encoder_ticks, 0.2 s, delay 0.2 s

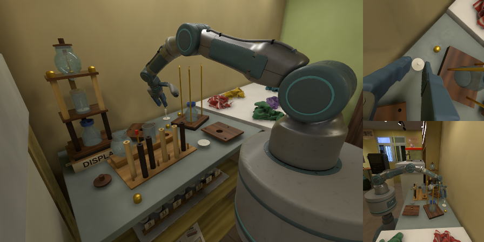R joints -23 66 52 -34 55 -97, 798 202 113, 35 -34 -87, -68 -73 2, 29. Torso joints 197. Base. Camera -227 411 453, 87 -27 -41, -32 -95 -6
1788,2796,2642,1666,2673,950,29,197,0,0,2048

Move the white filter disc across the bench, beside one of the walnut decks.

1788,2803,2635,1659,2673,941,29,197,0,0,2048
